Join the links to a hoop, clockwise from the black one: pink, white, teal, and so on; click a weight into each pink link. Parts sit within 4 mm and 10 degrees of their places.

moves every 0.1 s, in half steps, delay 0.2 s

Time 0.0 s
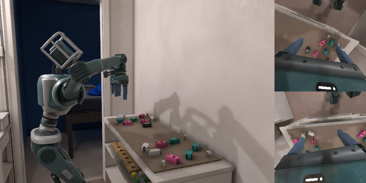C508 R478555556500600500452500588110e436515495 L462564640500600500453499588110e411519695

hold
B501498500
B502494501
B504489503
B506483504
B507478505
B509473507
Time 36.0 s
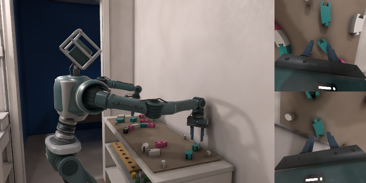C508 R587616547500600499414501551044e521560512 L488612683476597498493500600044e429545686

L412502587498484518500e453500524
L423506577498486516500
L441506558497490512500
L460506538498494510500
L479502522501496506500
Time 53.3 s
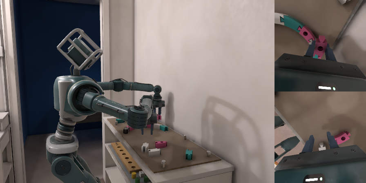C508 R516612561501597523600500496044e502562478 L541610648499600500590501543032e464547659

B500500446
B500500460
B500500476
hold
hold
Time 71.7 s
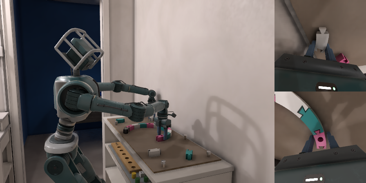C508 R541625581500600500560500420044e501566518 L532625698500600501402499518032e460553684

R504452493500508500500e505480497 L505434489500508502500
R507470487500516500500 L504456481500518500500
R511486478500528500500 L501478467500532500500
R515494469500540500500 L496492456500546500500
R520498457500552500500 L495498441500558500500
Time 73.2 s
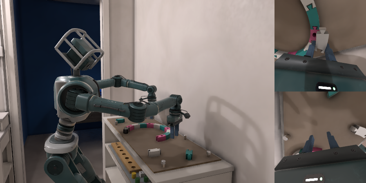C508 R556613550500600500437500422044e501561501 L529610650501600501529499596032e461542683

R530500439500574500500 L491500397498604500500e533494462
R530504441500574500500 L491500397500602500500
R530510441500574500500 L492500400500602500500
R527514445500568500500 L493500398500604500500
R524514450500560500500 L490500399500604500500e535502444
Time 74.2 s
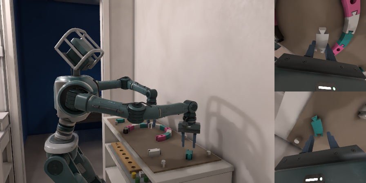C508 R570616523500600499404500529044e500561496 L524610595499600500580500440032e479543658

R502500500500502500500 L493510431500572500500
L496510446500558500500
L497506458500544500500
L498502471500530500500
L498500483500518498500
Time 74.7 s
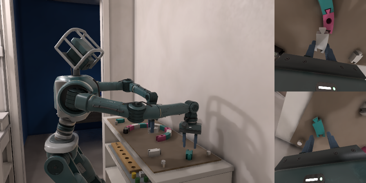C508 R570616522500600499406500533044e500561497 L522612576499600500525500403032e484546642

L499500494500508498500
hold
L500500500
hold
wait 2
R498500498
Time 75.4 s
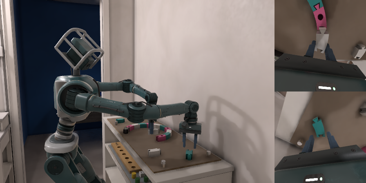C508 R570616522500600499406500533044e500561497 L522612573500600500513500401032e485547638

R498498498
hold
hold
hold
R500506500 L496514499500502502500
R500512500 L494526501499502504500
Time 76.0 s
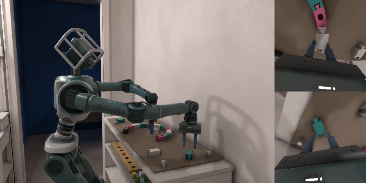C508 R570616522500600499406500533044e500561496 L522612573500600500513500401032e485547638

R500518500 L496526501
R500522500 L500518500
R498526500 L500518500
R500528500 L500522500
R500526500 L502526500e501508494
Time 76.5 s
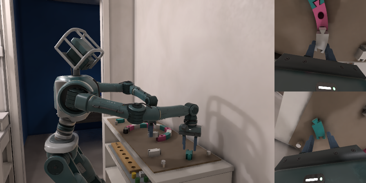C508 R570620522500600499406500533044e500562496 L521618573498600500512500401032e485550638

R500524500 L502528498
R500518500 L502522498
R500512502 L502518500
R500506502
hold
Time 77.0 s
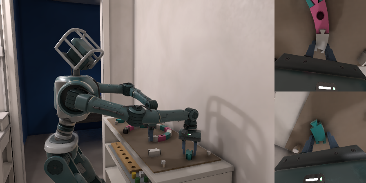C508 R570626522500600499406500533044e499565497 L521624573498600500512500401032e485552637

hold
R500500500500500500478 L500500500500500500512
hold
hold
hold
R500496500 L500498500
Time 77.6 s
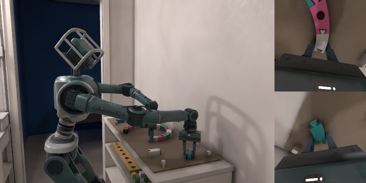C508 R570627522500600499406500533033e499565498 L521625573498600500512500401043e485553637

R500480498 L500486500
R500462500 L500472500
R500442500 L500456500
R496432501500498500500 L499448504
R488442509500490500500 L498456516500496500500
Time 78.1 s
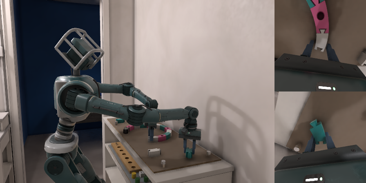C508 R570623522500600499406500533032e500564497 L521622573498600500512500401044e485552637

R475462521500480500500 L497470532500492500500
R459482536500468500500 L495488556500488500500e488482551
R442496548500458500500 L495496577500484500500
R428502562500446502500 L495500603500480500500
R420500570500438502500 L494500624500474500500
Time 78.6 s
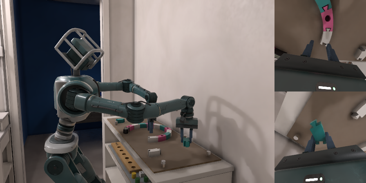C508 R565610526501600499402501519032e499560491 L521613580498600500518500402044e483546645

R416500571500436502500 L491500637500472500500e450496603
R414502571500436500500 L491500646500470502500e440494601
R418500571500438500500 L491500646500470500500e436494590
R418502571500436502500 L491502646502470500500e432498581
R418500573500436502500 L491500648502468500500e428500574
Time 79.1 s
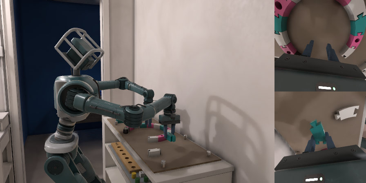C508 R544610544501600499406501465032e497563487 L519612613499600499540500409044e471545671

R416502573502436502500 L491500648502468500500e428500564
R418504571502436500500 L491500648500470500500e430498554
R421508568500440500500 L491500646500470500500
R431512560500446502500 L491500648502468500500
R444514549500456502500 L491502648502470500500
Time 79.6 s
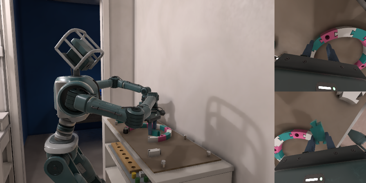C508 R522611564500600500442500419032e498566493 L517613653499600499565500424044e452545690

R461510534500470500500 L493502646502470500500e461504520
R477504521500482500500 L491500646502470500500e475502513
R490502510 L491502637502472500500e484504507
R498502502 L492508623500474500500e498504500
L496512600500478498500
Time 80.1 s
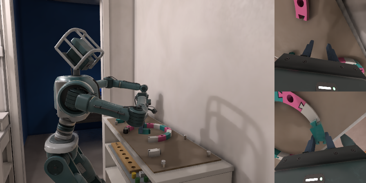C508 R508613575500600500475500403032e500567501 L515613692499600499584501445044e441546697

L499510578502484498500
L498508553502490500500
L499504531502494500500
L501500513
L501500504
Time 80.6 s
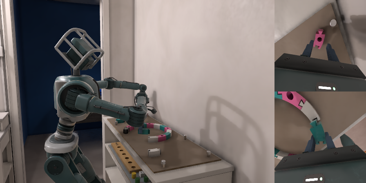C508 R508613576500600500475500403032e500567502 L513615717499600499592501461044e442548696

hold
hold
R498516502 L500504500
R498530502502500500500 L500510500
R498530502 L500518500
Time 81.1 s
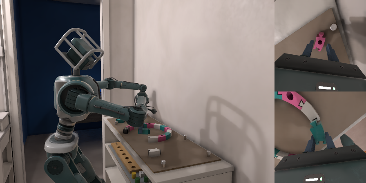C508 R508613576500600500475500403032e500567502 L513615719499600500593501462044e443548696

R500518500 L500522500
R500518500 L500526500
R502522498 L500526500
R502526498 L500526498
R502526498 L500524498
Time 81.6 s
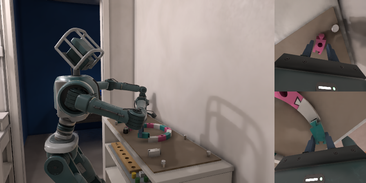C508 R507620576500600501475500403032e499570501 L513621719499600500593501462044e443550695

R500522500 L500518500
R500518500 L500512500
R500510500
hold
hold
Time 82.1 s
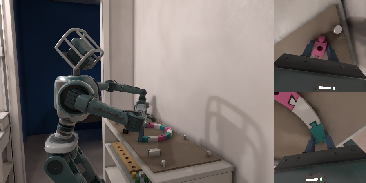C508 R508626576500600501475500403032e498573501 L513626719499600500592501462044e444553695

R500500500500502500512 L500500502500498500478
hold
hold
hold
hold
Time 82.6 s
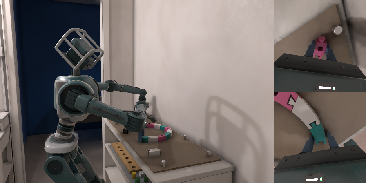C508 R508626576500600501474501403044e498573501 L513626719499600500593501463032e444553695

hold
R500492500 L500492500
R500476500 L500474500
R500458500 L500454500
R498446498 L500438498
R502446490500496502500e504486499 L499440487500504500500e486470507
R505460479499492504500e502482482 L496454472500510500500
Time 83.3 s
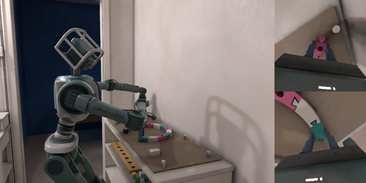C508 R508621576500600501474501403044e498571501 L513621719499600500593501463032e443551695

R509478459501488506500 L495474450500518500500
R514490440503482507500 L493490424500528500500
R518498422502476509500 L491498397500536500500
R518500412502472511500 L489498370498544500500
R521500408499472512500 L486500355498550502500e496494501
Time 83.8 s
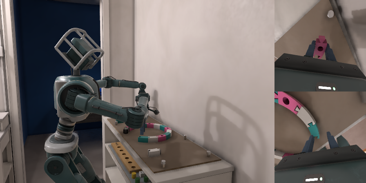C508 R510612567496600501483500401044e498567493 L512610709499600501587501451032e438546698

R521500408499472512500 L484500347500554502500e512488494
R521502408499472512500 L487500343500556500500
R521506408499472512500 L485502343498556500500
R520508414498474510500 L484502345498554502500
R517512424498476508500 L484500345500554502500e568490462
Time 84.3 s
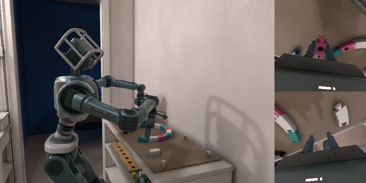C508 R515613543485599499509500400044e491565476 L508610671500600501556501417032e438544697

R514512440498482508500 L485500343500556502500
R509508459497488505500 L486500345498556500500
R505502479 L486502347498554500500
R504498493500498500500 L486500347498554500500e588498411
L485500349500552500500e584496400
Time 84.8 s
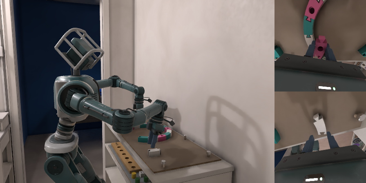C508 R519615525478597494527500404044e487564468 L504610629500600501508501400032e456543687

L486502357500550500500e572498400
L488508374498544502500e556504406
Re500500500 L491510397498536502500
R500500500 L494508427498526500500
L496506454498516498500
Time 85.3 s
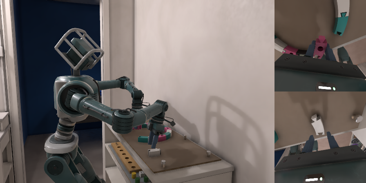C508 R520615524478597494528500404044e486564467 L500611590499600501461500408032e477543661

L498504475500508500500
hold
hold
L500500502
hold
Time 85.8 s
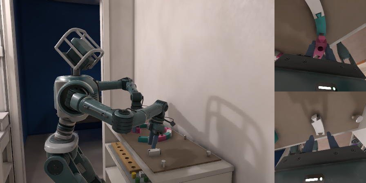C508 R520615524478597494528500404044e486564467 L499612578499600500449500414032e482544651

R500502500 L500510500
R500506500 L500526500
R498514500 L500530500
R498520500 L500522500498500500500
R500524500 L500518500
